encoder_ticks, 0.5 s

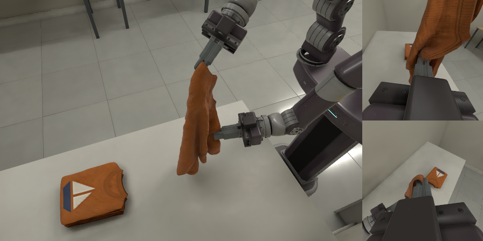R joints -10 25 -1 73 -144 -30 119, 660 -21 1358, 74 43 -52, 61 -74 26, 2. L joints -14 34 13 113 -3 -58 -2, 615 45 1129, 94 -27 -21, -28 -96 -4, 3. Torso joints 783. Base. Camera 847 363 1732, -19 -55 -82, -94 33 0
1939,2337,2039,2883,412,1706,3400,2,1893,2434,2198,3335,2017,1385,2029,3,783,0,0,2048

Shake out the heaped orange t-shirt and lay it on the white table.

1998,2306,2081,2914,527,1702,3116,0,2082,2409,2143,3303,1533,1437,2198,2,783,0,0,2048
